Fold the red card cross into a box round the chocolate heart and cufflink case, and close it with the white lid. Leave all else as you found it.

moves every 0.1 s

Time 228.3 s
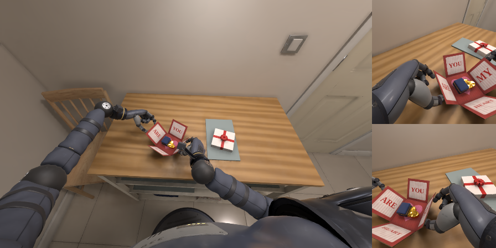C552 R499642327444574536554500584031t515515624i515579625m506544575r490540566l478539559e582629253 L453642357552579467446500416030t515485624i515422625m506456574r490460566l479461560e402599276 E488552

hold
hold
R500500500
R502499499t500496500i500504500 L498502501500499500500t500504500i500496500
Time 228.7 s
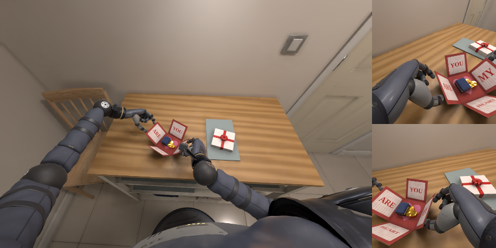C552 R500642326444574536554500584031t515515624i515579625m506544575r490540566l478539559e583629253 L452641357552579467446500416030t515485624i515422625m506456574r490460566l479461560e403599276 E488552

R509498494500499501500 L488507504499495499500t500513500i500487500
R518496489 L478511507499490497500t500521500i500480500
R525493489501498501500e534485492 L479509501500487495500t500522499i500477498
R530489493502497502500e541479496 L485504493500484495500t500516498
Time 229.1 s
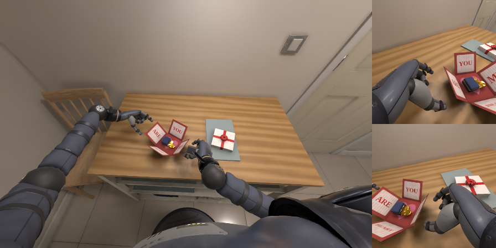C552 R507640323442574535552500585037t515511624i515582625m506544575r490540566l478539559e592625250 L445645359559576473457502410060t515504624i515401625m506456574r490460566l479461560e401601272 E488552

R533486501501497503500e542475501 L489501487499483495500
R533484509501497503500e541471506 L490500484499483494500
R532485515502495503500 L490500483499483494500e480507462
R532489518502494504500 L491502482499483494500e481504463
